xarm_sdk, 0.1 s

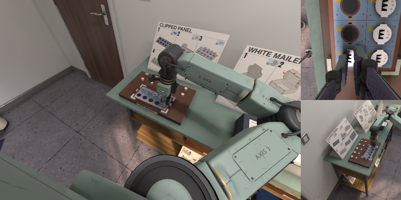R 595 92 59, 0 0 -100, 99 -16 0, 8. Base. Camera 229 27 517, 60 23 -77, 35 -94 0
arm.set_servo_cartesian([595.4, 91.7, 59.3, 180.0, 0.0, 80.5])
arm.set_gripper_position(58)
base.move(0.0, 0.0, 0.0)

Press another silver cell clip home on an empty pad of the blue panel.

arm.set_servo_cartesian([616.7, 89.0, 74.3, 180.0, 0.0, 73.0])
arm.set_gripper_position(238)
base.move(-0.2, 0.0, 0.0)
